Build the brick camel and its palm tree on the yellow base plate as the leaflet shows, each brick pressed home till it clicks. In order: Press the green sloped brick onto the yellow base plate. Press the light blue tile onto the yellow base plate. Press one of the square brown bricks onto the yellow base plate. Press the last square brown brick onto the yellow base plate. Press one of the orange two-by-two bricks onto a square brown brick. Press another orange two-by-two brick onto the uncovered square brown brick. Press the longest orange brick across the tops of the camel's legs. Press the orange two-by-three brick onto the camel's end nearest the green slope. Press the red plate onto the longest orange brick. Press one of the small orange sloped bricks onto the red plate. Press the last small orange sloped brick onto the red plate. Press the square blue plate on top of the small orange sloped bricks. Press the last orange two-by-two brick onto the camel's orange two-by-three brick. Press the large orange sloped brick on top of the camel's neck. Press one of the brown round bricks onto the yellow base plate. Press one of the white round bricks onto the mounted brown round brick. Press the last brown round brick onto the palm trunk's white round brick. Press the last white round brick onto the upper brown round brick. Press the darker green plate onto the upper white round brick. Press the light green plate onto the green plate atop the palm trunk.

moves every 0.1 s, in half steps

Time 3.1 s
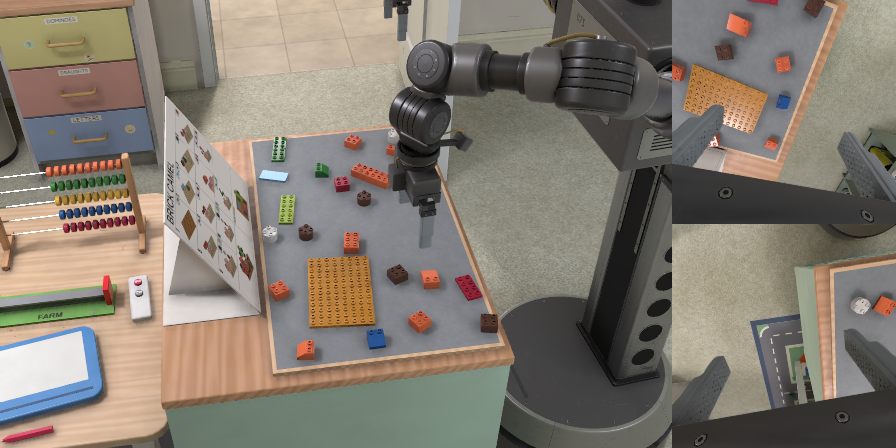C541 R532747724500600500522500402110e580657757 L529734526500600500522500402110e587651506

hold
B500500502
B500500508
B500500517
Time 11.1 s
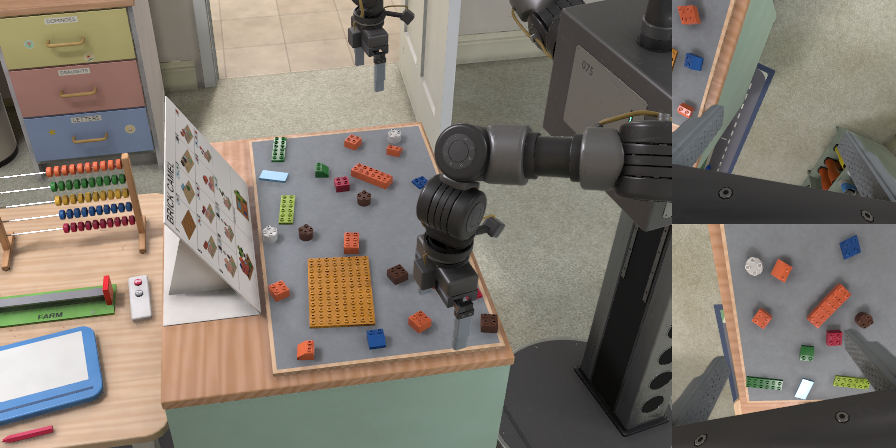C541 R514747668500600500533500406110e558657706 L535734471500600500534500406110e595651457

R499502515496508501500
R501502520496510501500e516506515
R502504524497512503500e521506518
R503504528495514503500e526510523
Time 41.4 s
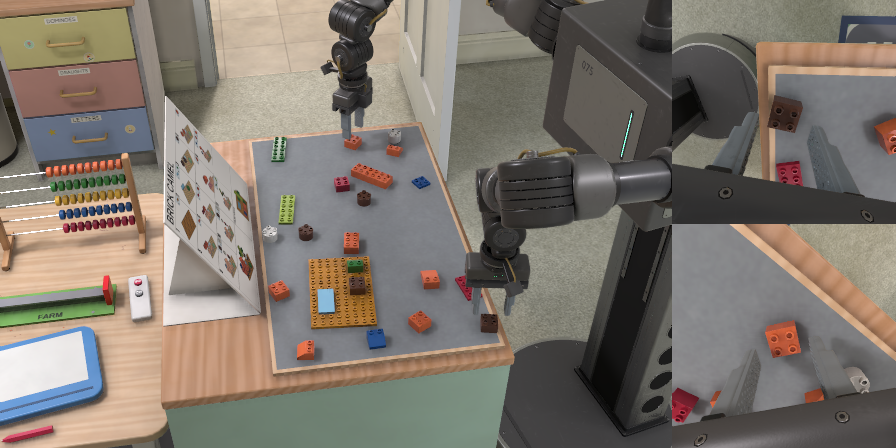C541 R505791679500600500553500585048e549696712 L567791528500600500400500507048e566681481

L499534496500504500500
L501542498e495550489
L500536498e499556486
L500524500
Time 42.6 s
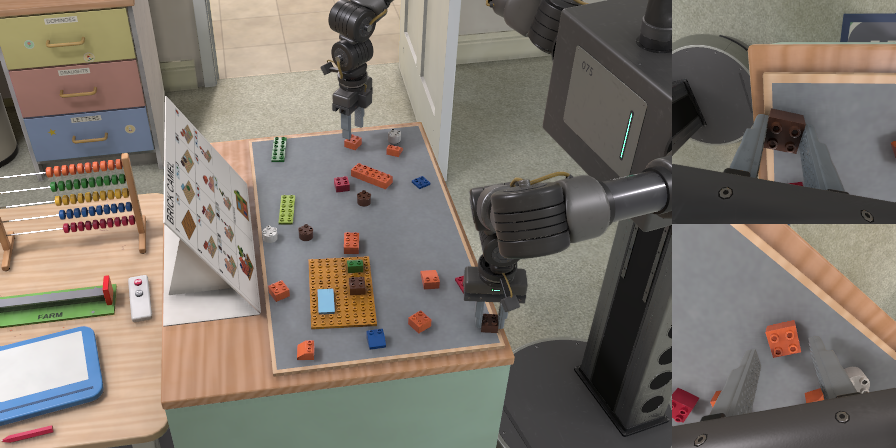C541 R505791679500600500553500585048e549696712 L567800527500600500400500509031e565692479

hold
hold
L500496500
L496480501
L486462503
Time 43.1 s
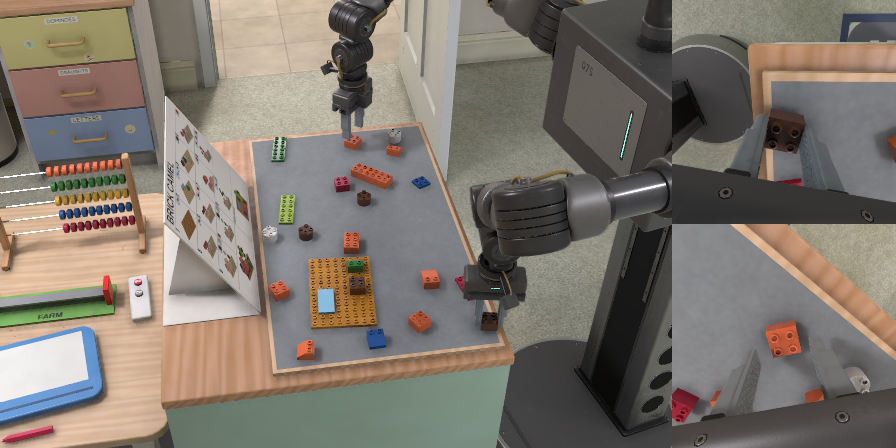C541 R505791679500600500553500585048e549696712 L567798527500600500400500509031e565691479

L452458507500498500500
L415466512500494500500
L385476517500492500500
L373484520500492502500e486490543
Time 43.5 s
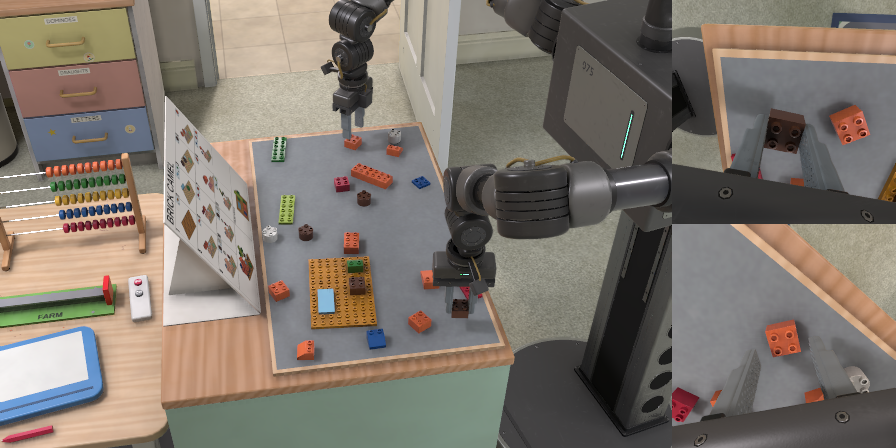C541 R505791679499600500553500585048e549696712 L550791530501600500400501505031e565686482

L373492520500492502500e482496554
L371494521500492502500
L375498520500492500500
L375502520500492502500
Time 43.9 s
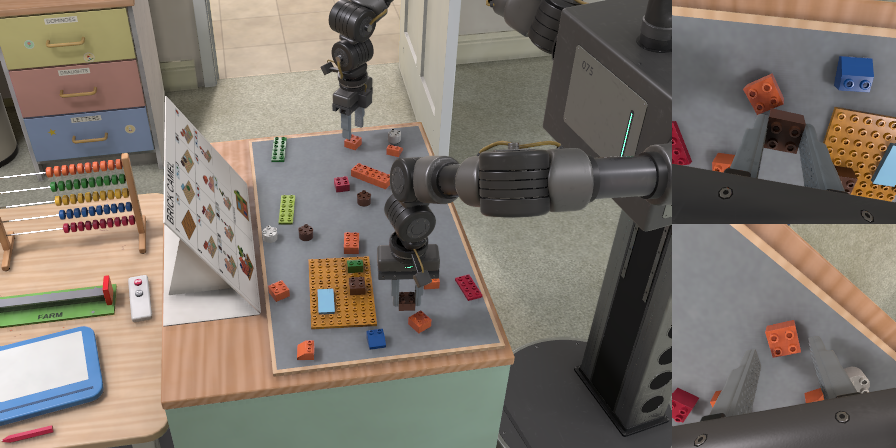C541 R505791679499600500553500585048e549696712 L525790534501600500400501500031e561687493

L385508517499492502500
L401512516499492502500e482548580
Re500502500 L432516510e491550564
L460518505e496544542
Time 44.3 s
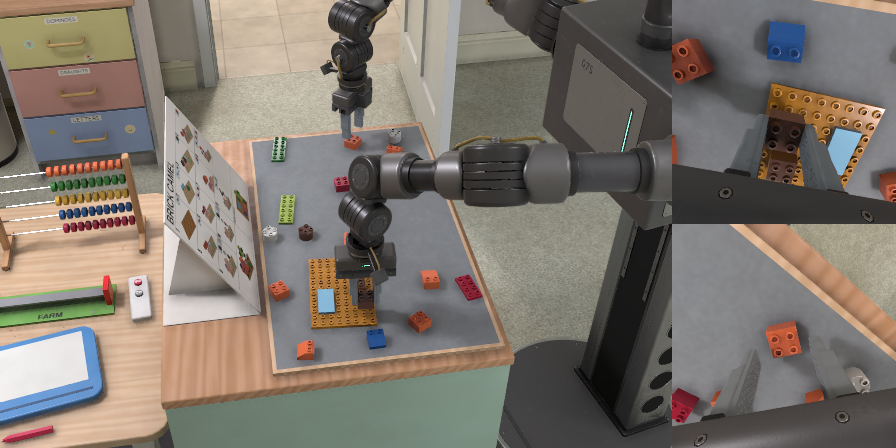C541 R504791679499600500553500585048e548695711 L507793537500600500400500495031e558695509

L482516502
L490506502
hold
hold
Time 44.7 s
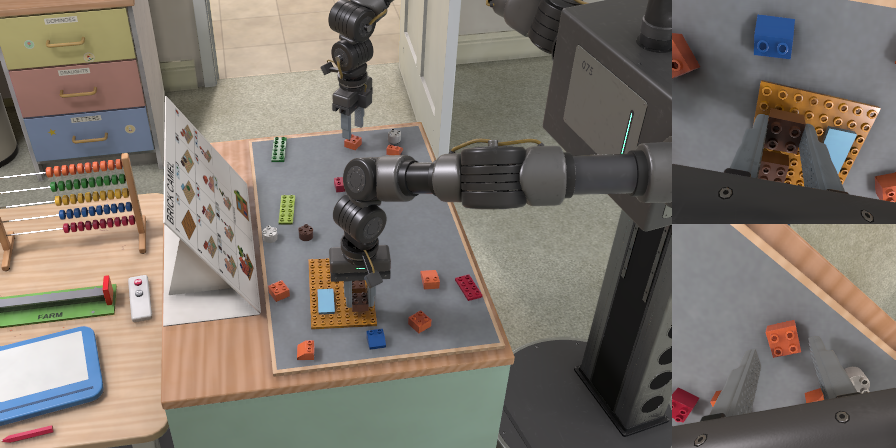C541 R505791679499600500553500585048e549696712 L506794537500600500400500496031e557699512

hold
L499506496
L499510494
L499514496
L500512500
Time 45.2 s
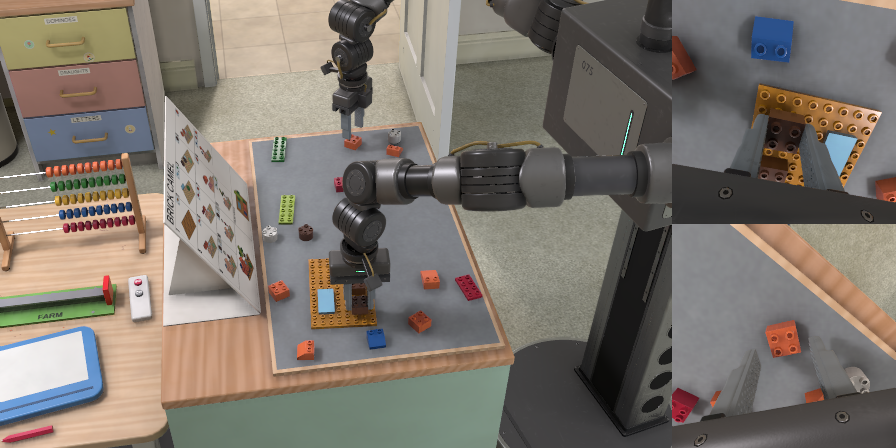C541 R505791679500600500553500585048e549696712 L505796536500600500400500495031e557700512

L500512500
L500510500
L500510500
L502510500
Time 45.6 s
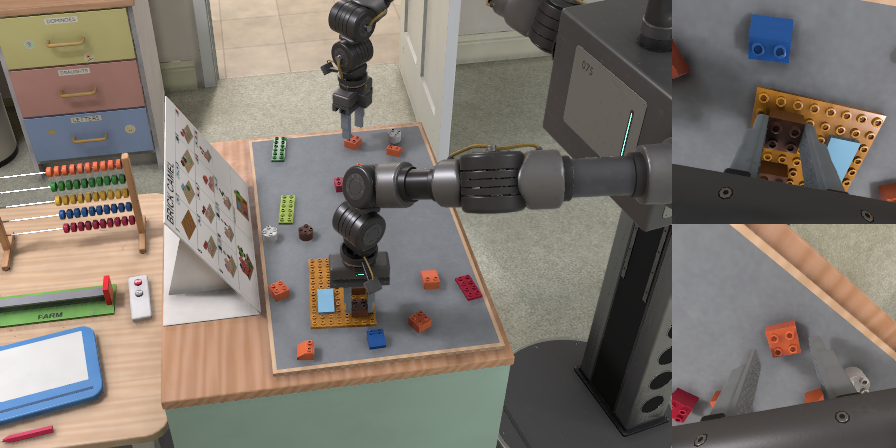C541 R505791679499600500553500585048e549696712 L505797536500600500400500495031e557702513

R500500500 L502512500
L502514500
hold
L502510500
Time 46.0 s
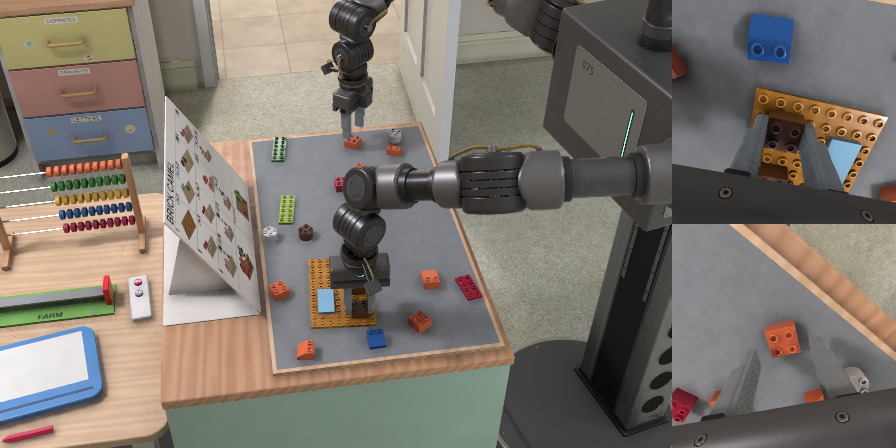C541 R505791679499600500553500585048e549696712 L505798536500600500400500495031e557702513

hold
hold
R498518499 L500506500
R498534499 L500502500
R500542500500500498500e491522496 L500500500
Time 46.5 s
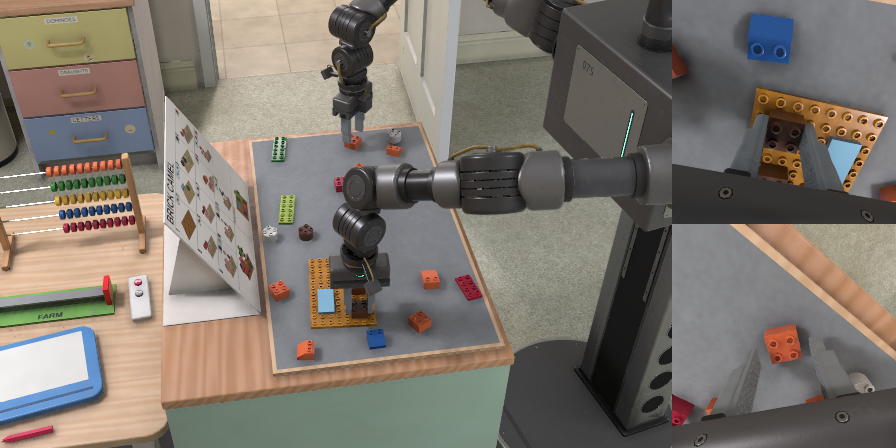C541 R504795679500600500553500585048e548697711 L505798536500600500400500495031e557702513

R498536500e493522496
R500524500 L502498500
R500512500500500502460 L502498500500500500511
R502502500500500502460
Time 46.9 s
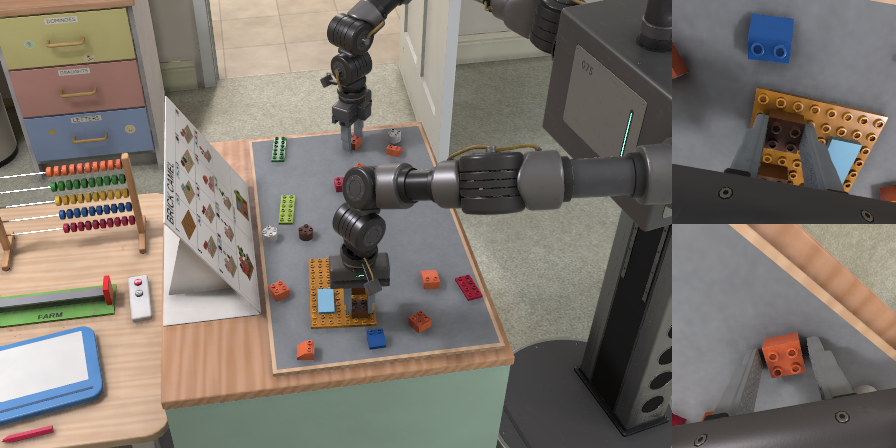C541 R504800679500600500553500585037e547700710 L505798536500600500400500495030e557702513

R502500500500500500460
R500500500500500500469
R500496500 L500496500
R501476494 L500478500
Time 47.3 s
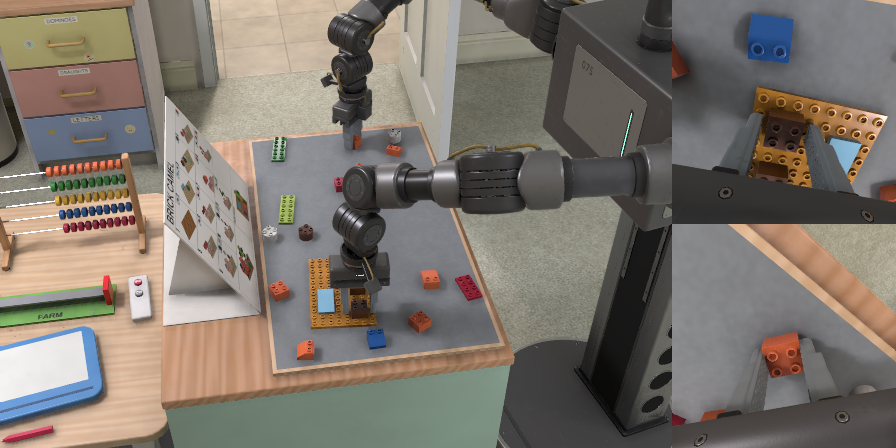C541 R504799679500600500553500585031e547700710 L505798536500600500400500496041e557702513

R500456482500498500500 L505456497500498500500
R501448442500492500500 L527442483500488500500
R501454401500486500500 L555444464500478500506
R500464370500482500500 L583464441502466500500
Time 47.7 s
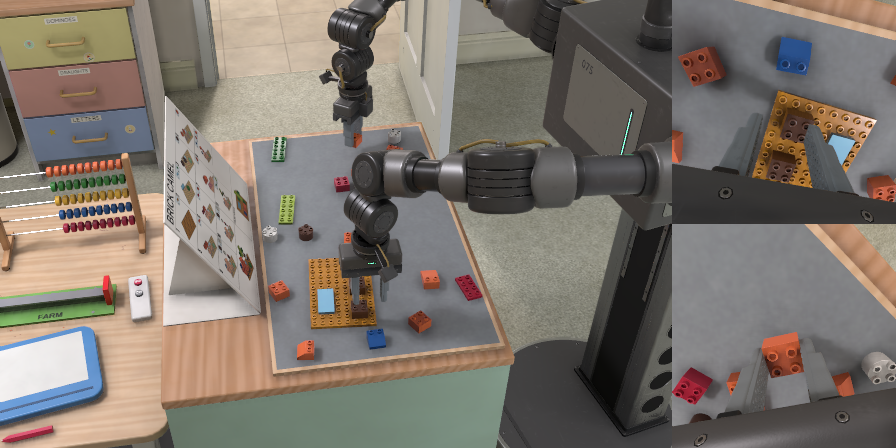C541 R504790666499600500547500588031e544697708 L512787532499600499401499486042e558694503

R499474358500482498500e428478423 L600486427502458500500
R499482358500480498500e424476407 L609502424502454500500
R499486360500480500500 L612508428500454498500
R501488360500480500500 L605510434500456498500
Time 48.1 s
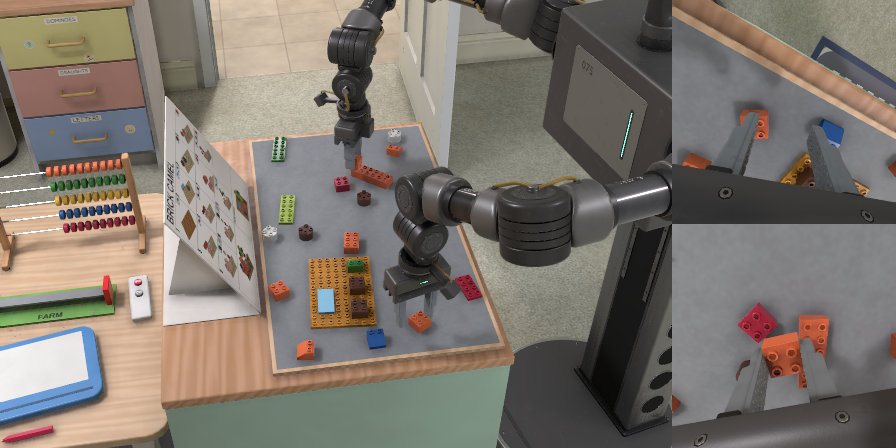C541 R504787638500600500535500594031e529693690 L533787518499600500410499457048e566692477

R501492360500482500500 L591510441500462498500
R499494358498482500500 L569510455500472498500
R499496358498480500500 L546508468501482498500
R499496358498480500500e462494367 L523504486501490498500
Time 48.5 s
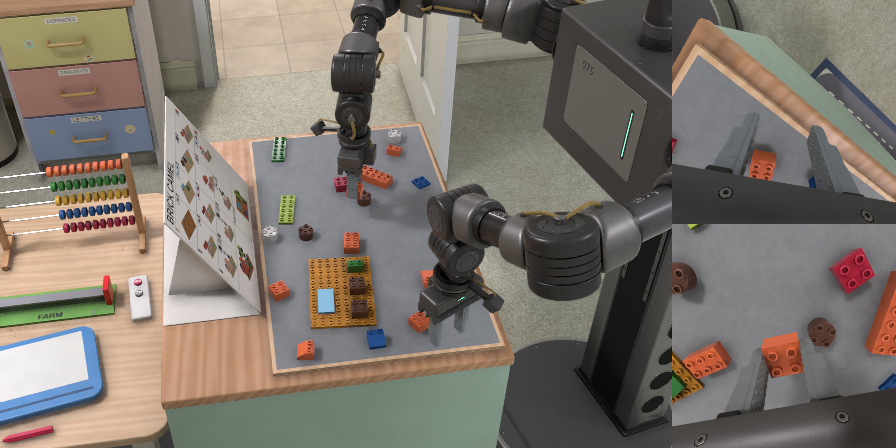C541 R504786610500600500522500597031e518693667 L545789510500600500419500441047e573695463

R499498360500480500500 L509502496e504494493
R499500358500482500500 L502500500e499490502
R499500358500482500500 Le499494502
R501504358498482500500
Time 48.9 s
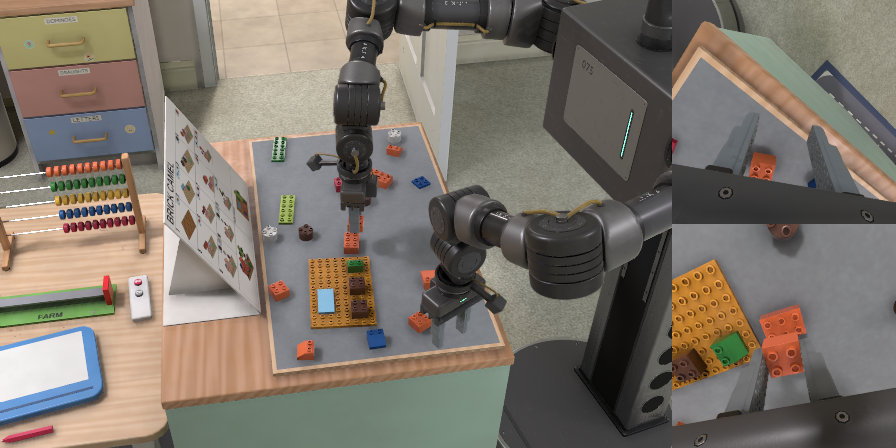C541 R504786582500600501510499600031e514692640 L546789510500600500420500441047e574694462

R499506360498480500500
R500508370498482500500
R500510389500484502500
R501512419500488502500
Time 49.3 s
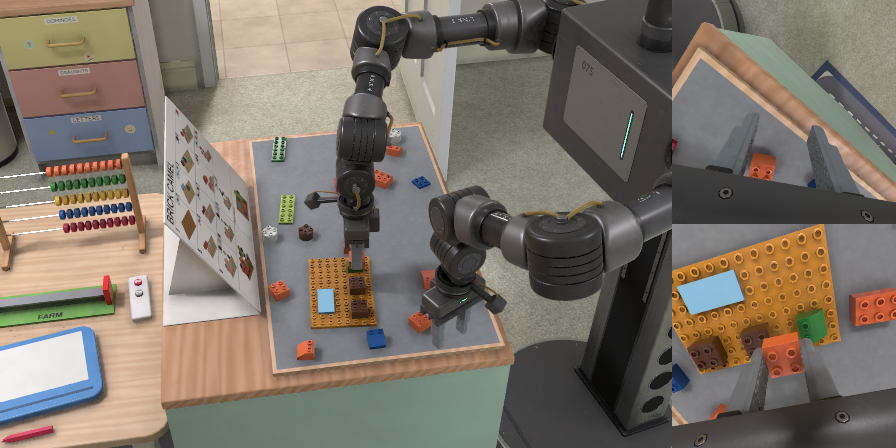C541 R505787558500600501498499600031e517694615 L546789510500600500420500441047e574694462

R500512451
R498510476498498500500
R497506488498498500500
R499502496
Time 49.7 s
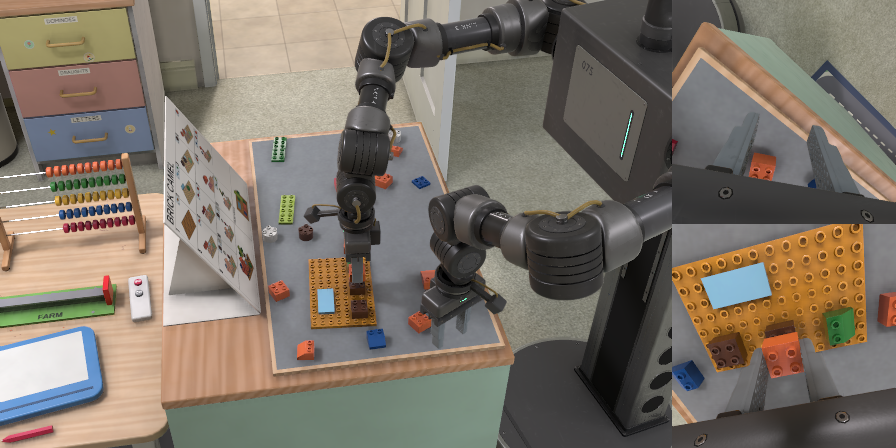C541 R504789553500600500495500600031e519696607 L546789510500600500419500441047e574694462

hold
hold
R500510500
R500520500
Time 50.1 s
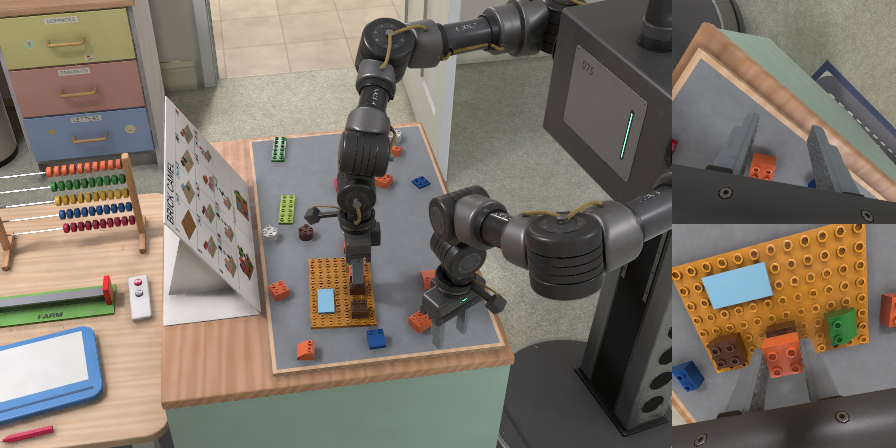C541 R505790552500600500495500600031e519697607 L546789510500600500419500441047e574694462

R500522500
R498514500
R498510500
R500510500
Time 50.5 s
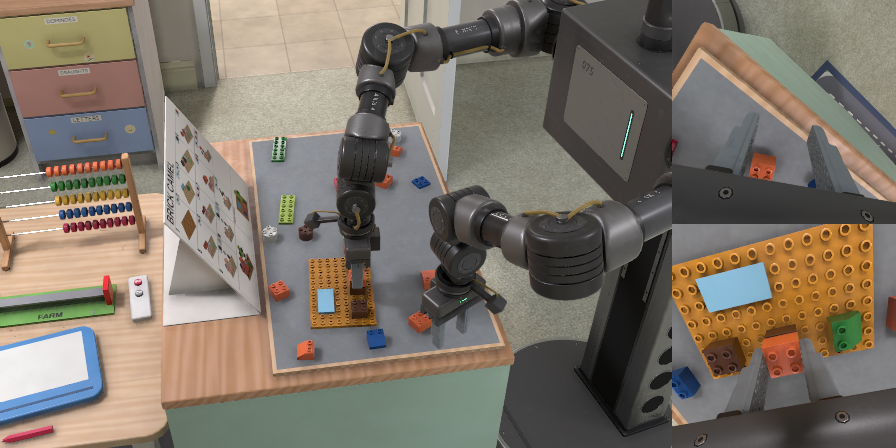C541 R504793552500600500495500600031e519699606 L546789510500600500419500441047e574694462

R500512500
R500512500
R500510500
R500510500
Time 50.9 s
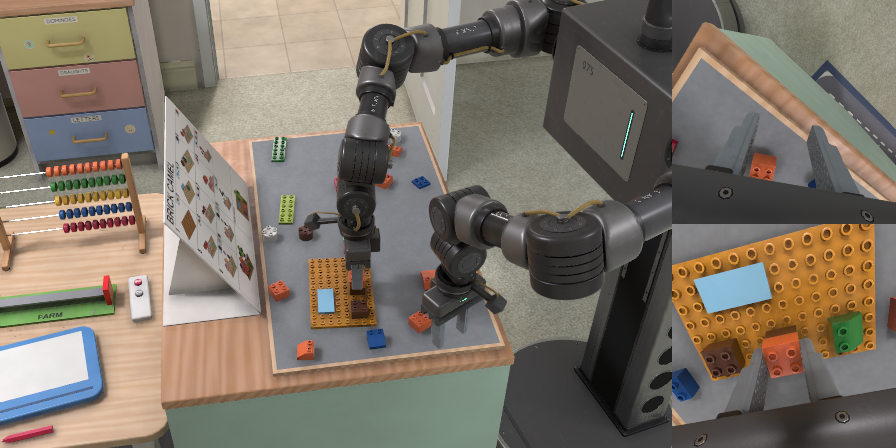C541 R504793552500600500495500600031e519699606 L546789510500600500419500441047e574694462

hold
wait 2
R500506500
R500502500
R500500500
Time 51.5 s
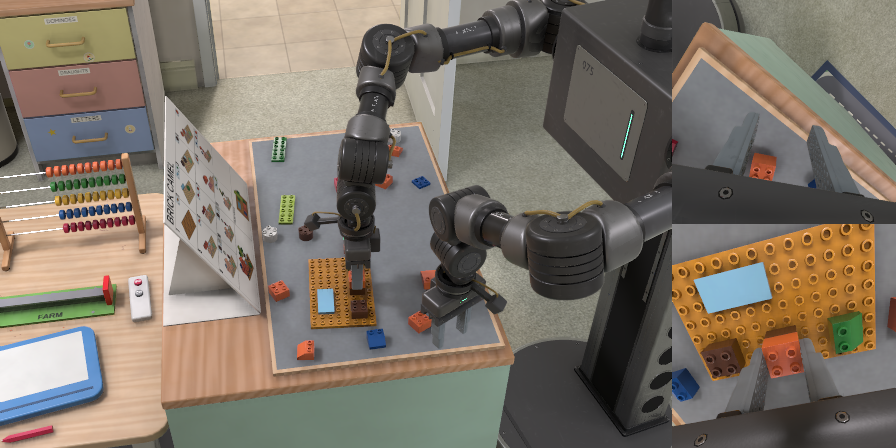C541 R504793552500600500495500600031e519699606 L546789510500600500419500441047e574694462

R500500500500500500511
hold
hold
hold
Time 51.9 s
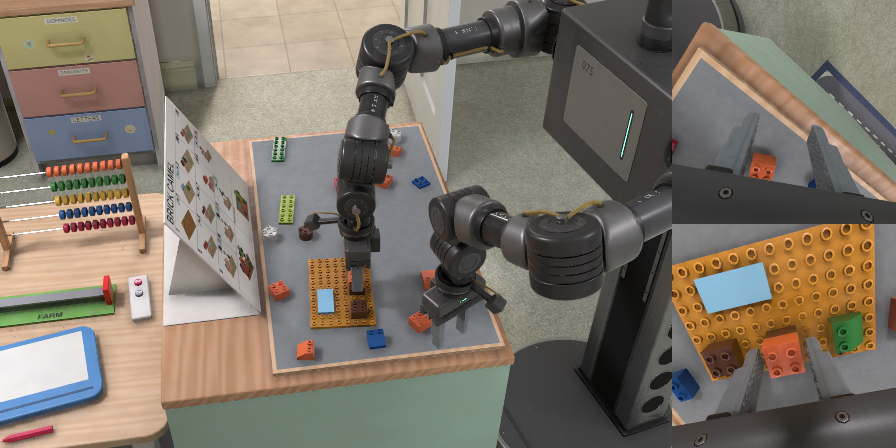C541 R504794552500600500495500600042e519699606 L546789510500600500419500441047e574694462

R502494500 L499500504
R502474500 L489502521
R501452506 L474506545
R503442538500506500500 L460510571
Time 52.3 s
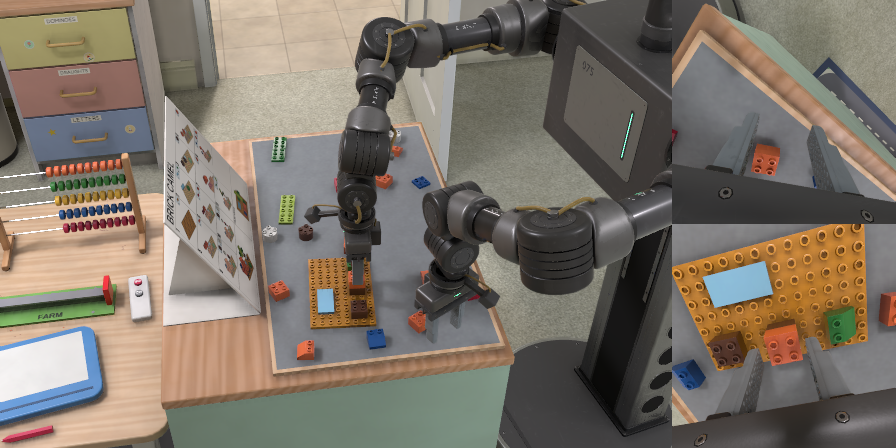C541 R505787553500600500496500600042e519696607 L543790515501600500419501441047e571695466

R508448576500514500506e480454581 L453510585
R511466613500522500500e479450610 L457508578
R515486632500526498500e483466625 L468506557
R519500639500528498500e489486634 L484504528
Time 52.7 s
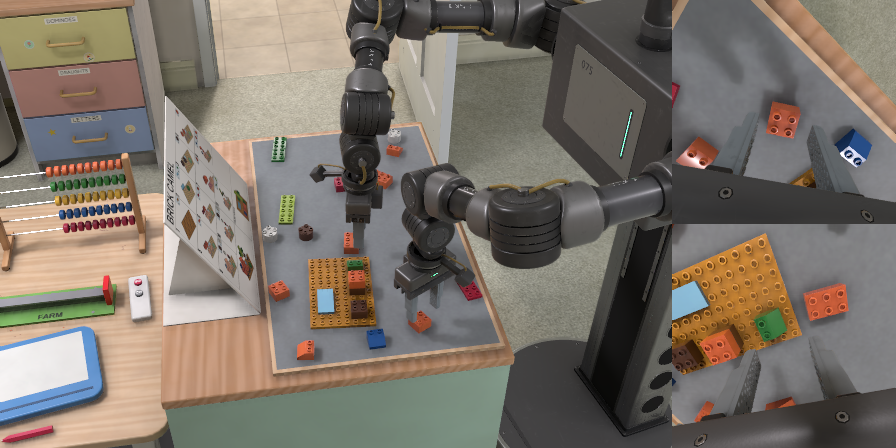C541 R507782575500600500511500599048e515688627 L535791529501600500419501441047e564697480

R519504637500528498500 L494500510500500502500
R519508637502528500500
R517510640502528500500
R517512640502528500500
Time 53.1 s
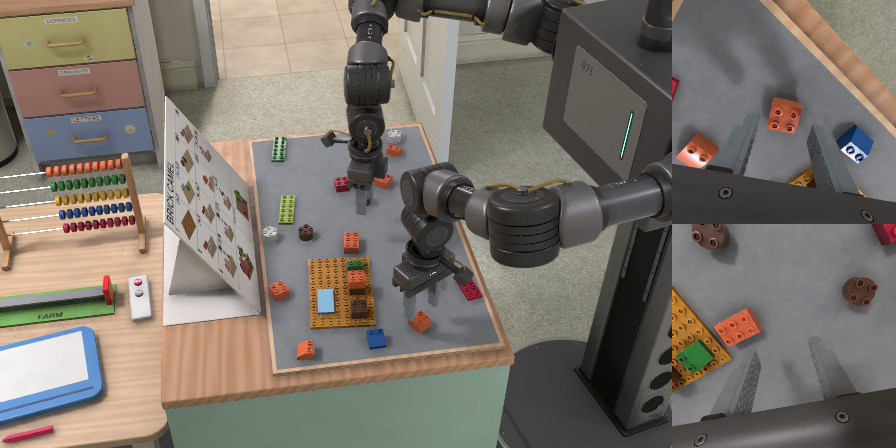C541 R510783602499600500529500596048e516688654 L535791529500600500420500441047e564697482

R517514640500528498500e535508636
R517516640500528498500
R517518638500528500500
R515520624502524500500
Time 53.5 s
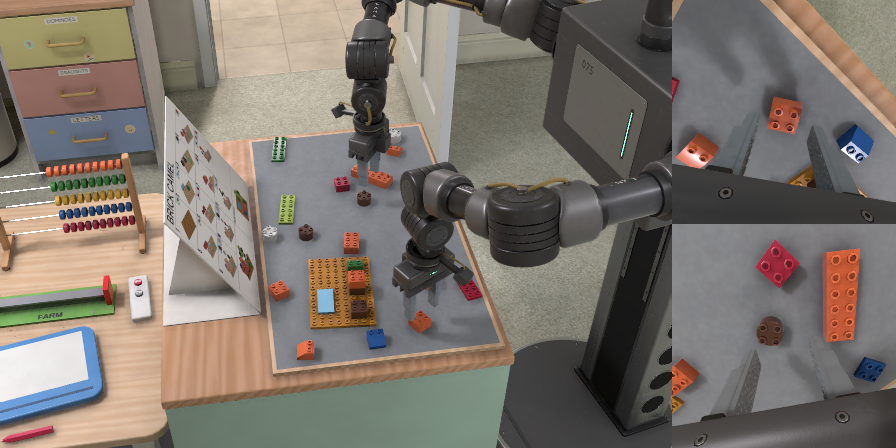C541 R513787630500600499547501588048e524691680 L535791529500600500419500441047e564697482

R514522608502522500500
R511522580502516500500
R506522552500510500500
R502514526
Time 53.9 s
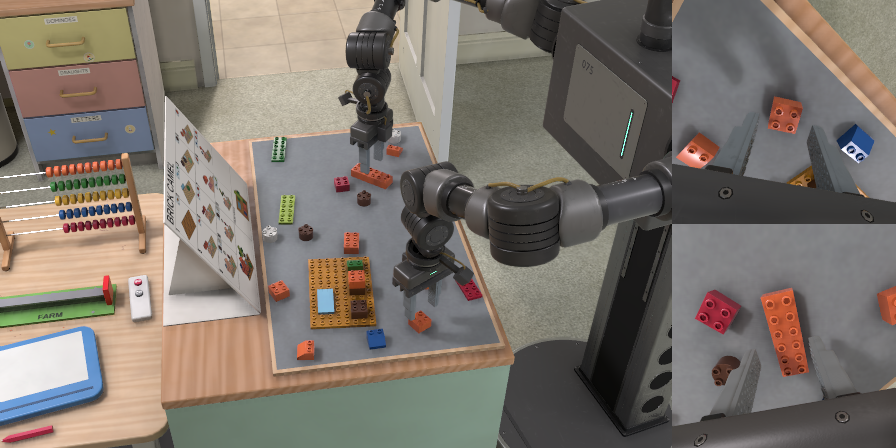C541 R515791644500600499556500583048e533695695 L535791529500600500419500441047e564697482

hold
hold
hold
hold
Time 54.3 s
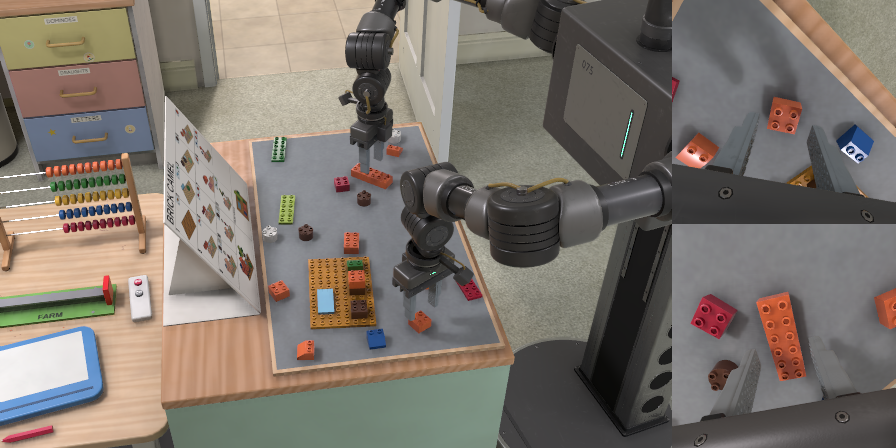C541 R515791645500600500556500583048e533695696 L535791529500600500419500441047e564697482

L500518500
L498536500
L500546500
L500538500
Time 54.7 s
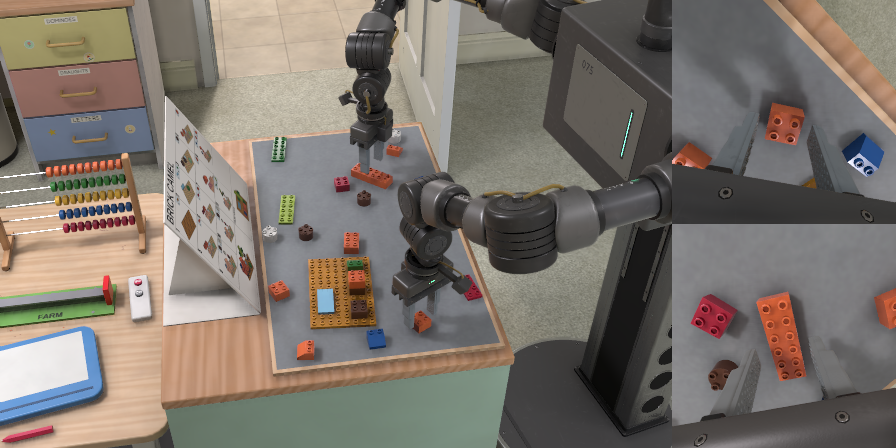C541 R515791645500600500556500583048e533695696 L534798529500600500419500441047e563701482

L500524500
L500514500500498500460
L500504500500498500460
L500502500500500500460
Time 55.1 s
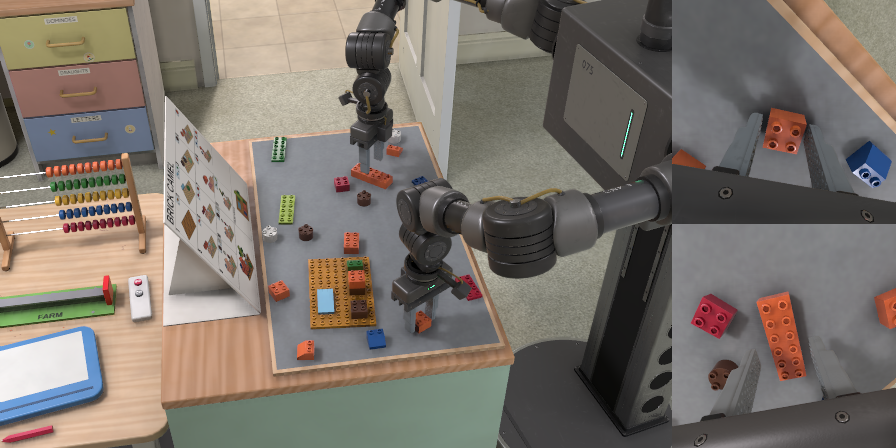C541 R515791645500600500556500583048e533695696 L534800529500600500420500440034e563704483

L500500500500500500460
hold
hold
L500496500
L494476501500504500500
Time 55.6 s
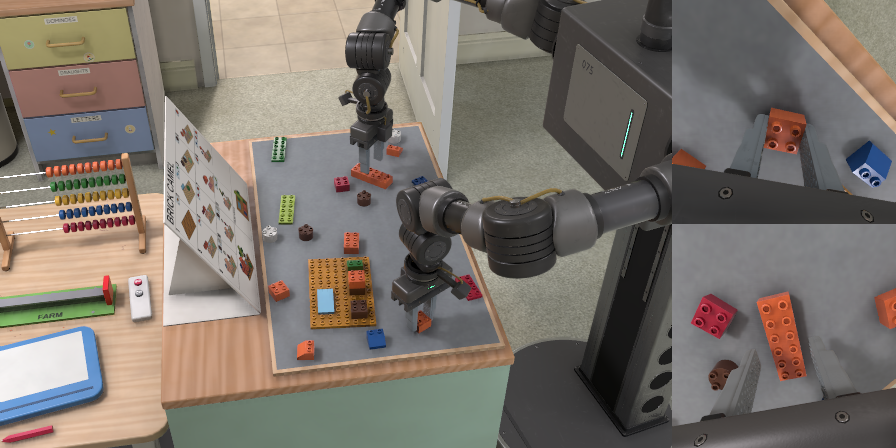C541 R515791645500600500556500583048e533695696 L534800529500600500420500440031e563704483

L482452504500512500500
L444440514500534500500
L405444525500556500500e479444575
L382460532500568500500
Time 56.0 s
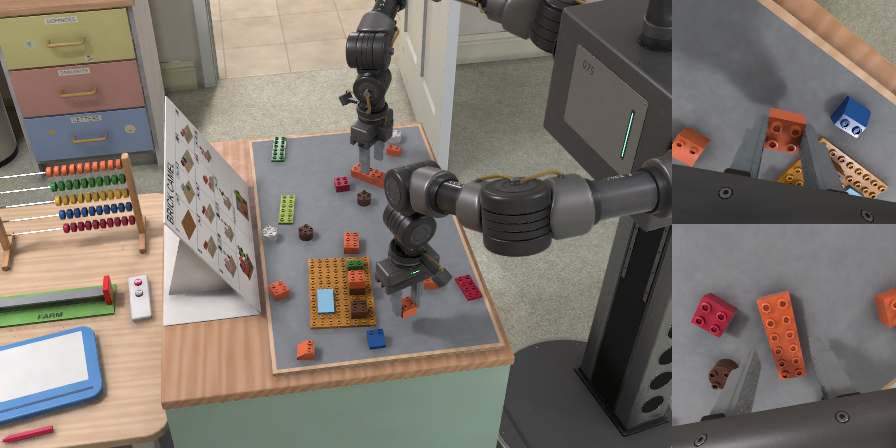C541 R515791644500600500555500583048e533695696 L524790531501600501409501458031e561696490

L386478529499564502500
L417496522499548502500
L447508513500532502500
L476514504500516502500
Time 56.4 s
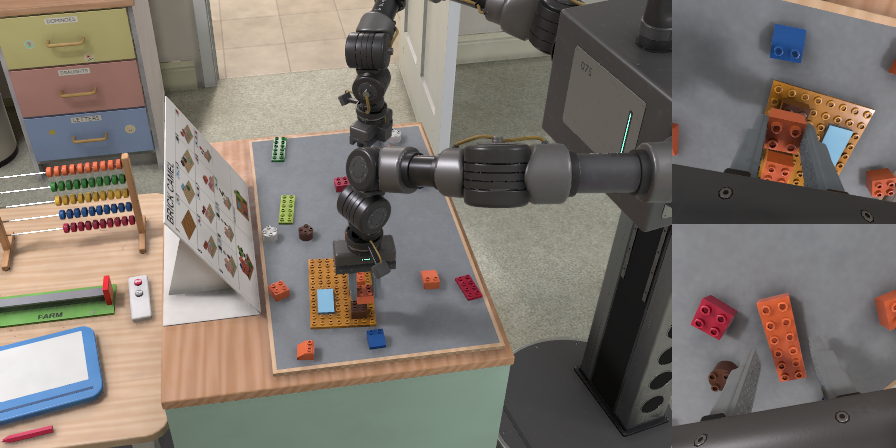C541 R515791645500600499556500583048e534696696 L507788536501600500400501491031e558695509

L488510501500508502500
L496506501
hold
hold
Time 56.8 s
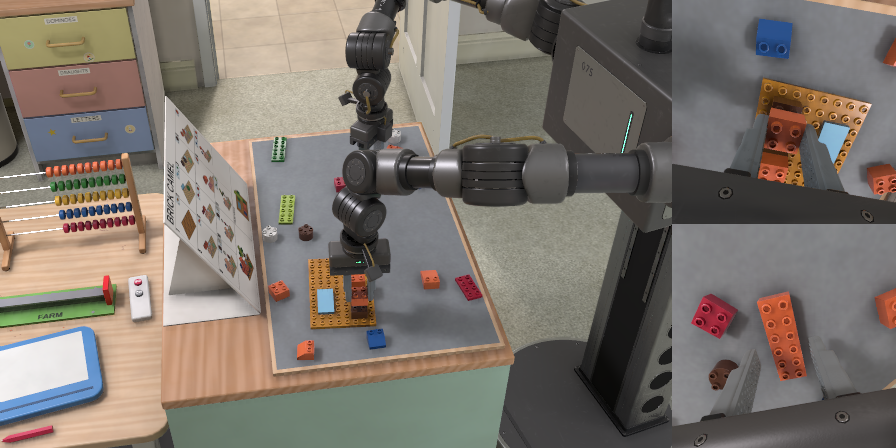C541 R515791645500600500555500583048e533696696 L505790536500600500400500495031e557696511

hold
hold
L500510498
L498518499
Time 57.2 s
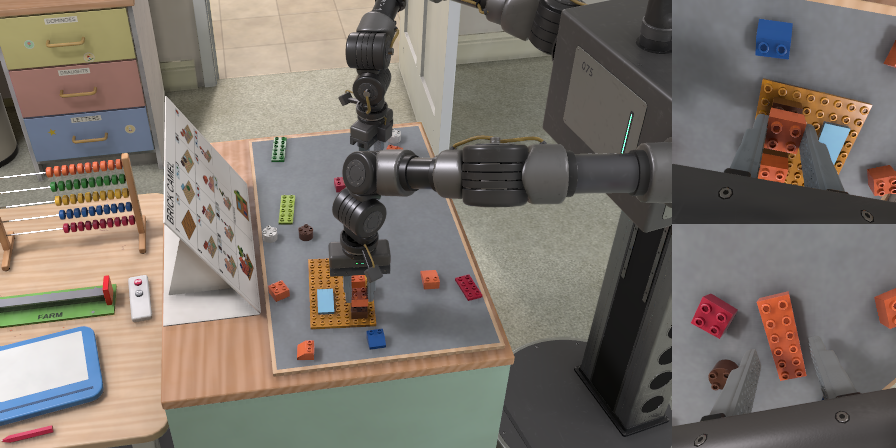C541 R515791645500600500556500583048e533696696 L505791536500600500400500495031e557697511

L498520500
L500514500
L502512500
L502510500
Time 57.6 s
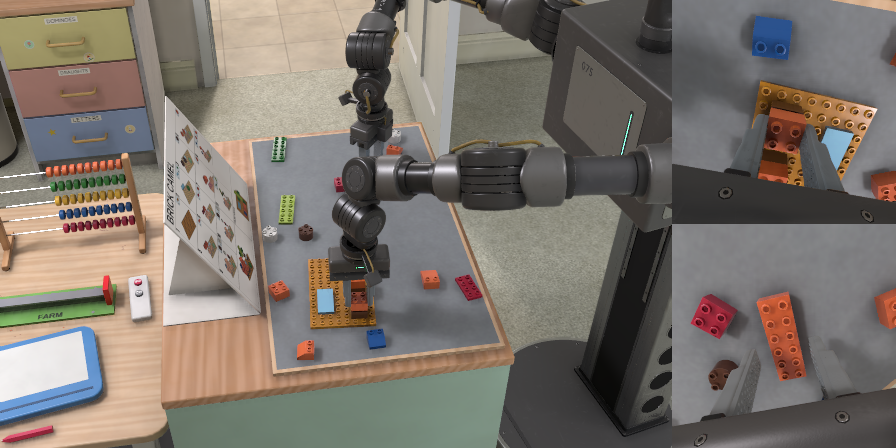C541 R515791645500600500556500583048e533696696 L505793536500600500400500495031e557699512

L502512500
L502514500
L500514500
hold
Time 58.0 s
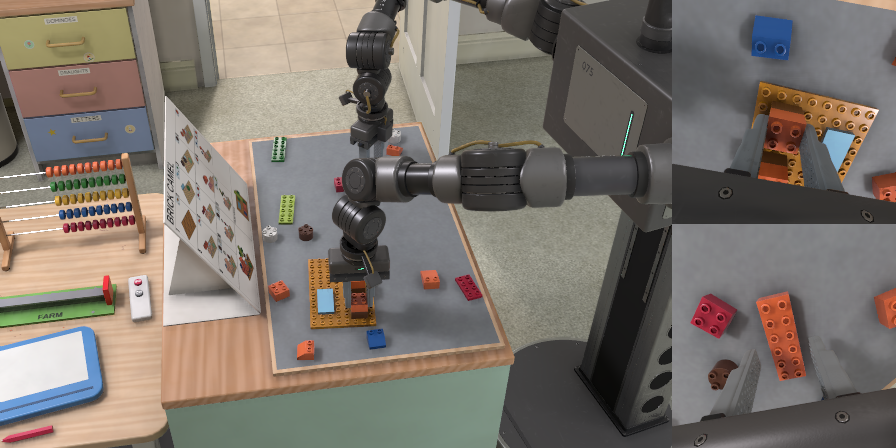C541 R515791645500600500556500583048e533696696 L505794536500600500400500495031e557700512

hold
hold
R500518498 L502506500
R500534498 L502502500
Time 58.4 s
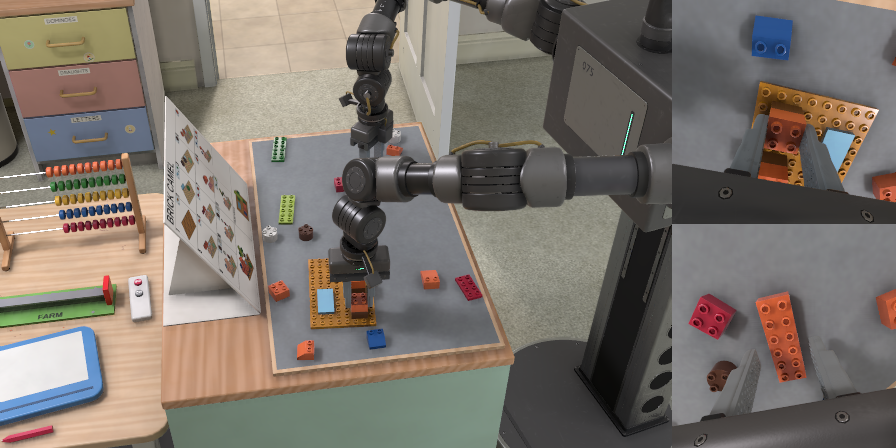C541 R515793645500600500556500583048e533696696 L505794536500600500400500495031e557700512

R500542500 L500500500
R498534500
R500522500
R500512500500500500460 L502498500500500500511
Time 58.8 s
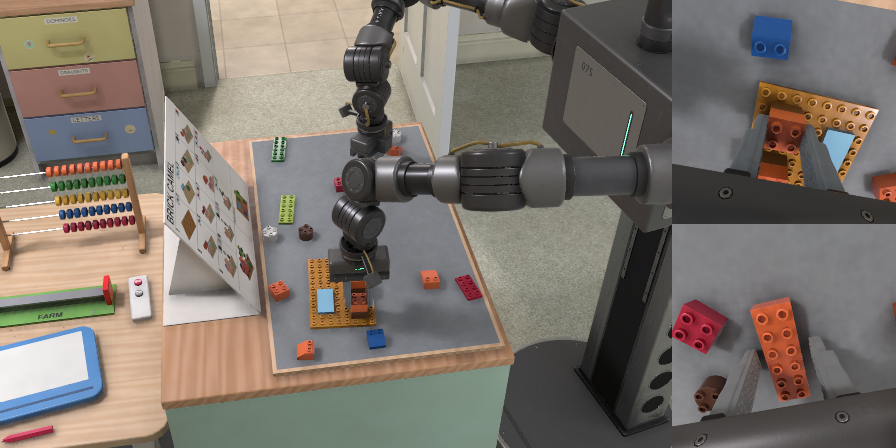C541 R515799645500600500555500583048e532700695 L505794536500600500400500495031e557700512

R500504500500500500460
R500502500500500500460
R500500500500500502469
R500496498 L500496500
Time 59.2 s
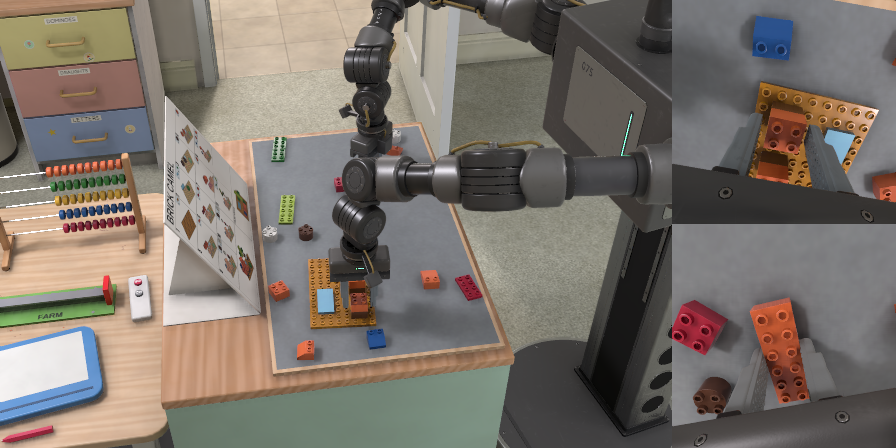C541 R515800645500600500555500583031e532700695 L505794536500600500400500495042e557699512

R501476494500502500500 L500478500
R500456482500506500500 L504458501
R495446444500516500500 L532444503500496500500
R491452401502526500500e447468418 L565448505500492500506
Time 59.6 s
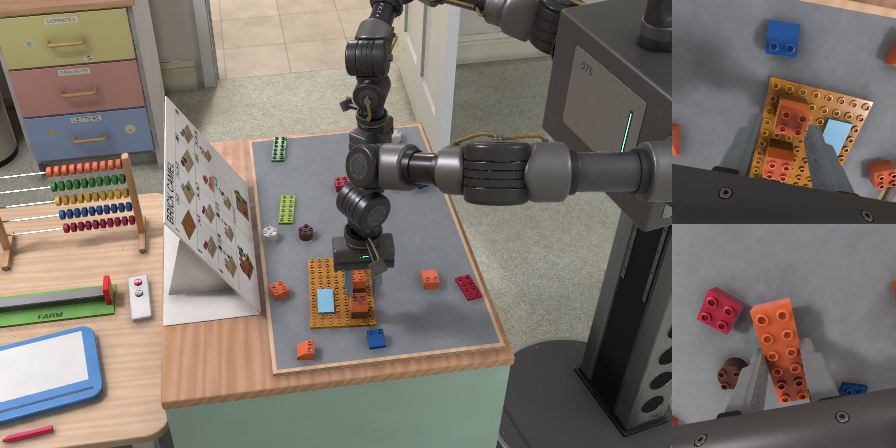C541 R514792638500600499561501579031e531697692 L509786537500600500400500493042e558694509

R487462369502532500500e435474382 L598470507500488500500
R486472357502536500500e438480371 L619494508502486500500e514482421
R484482356500538500500e448490369 L632508511501484498500e514494431
R484484356498540500500 L633510515500482498500
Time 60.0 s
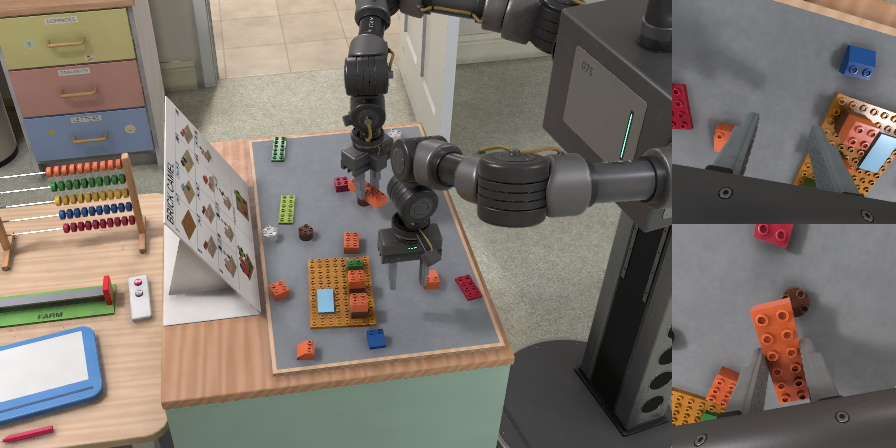C541 R511787610500600501579500562031e519693668 L532784539499600500401499484048e561689493

R487490359498540500500 L636516517500482498500
R486490357498538500500e479484361 L633518515500482500500
R486494357500538500500e489482359 L620520512501484498500
R484494356500538500500e499490358 L605518510501488498500
